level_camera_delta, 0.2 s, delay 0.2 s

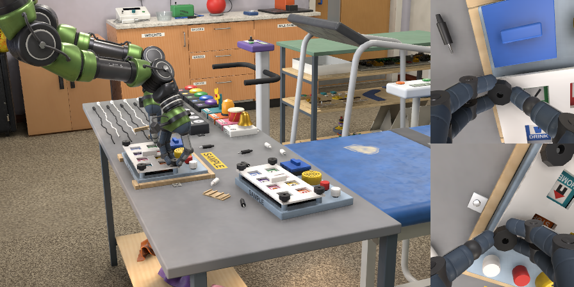R -128 525 1522, -7 99 7, -78 -10 61, 13, tips 0 -15 144, 12 12 146, -12 17 146. L -203 524 1745, 0 100 10, 4 10 -99, 13, tips 0 15 144, 12 -14 146, -12 -14 146. Base. Camera 1387, -1 30 95, 100 3 0

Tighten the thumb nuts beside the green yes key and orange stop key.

R498499499498615501487t500534478i500471484m500469484 L496499502499606501487t500465478i500529484m500528486 B500500500
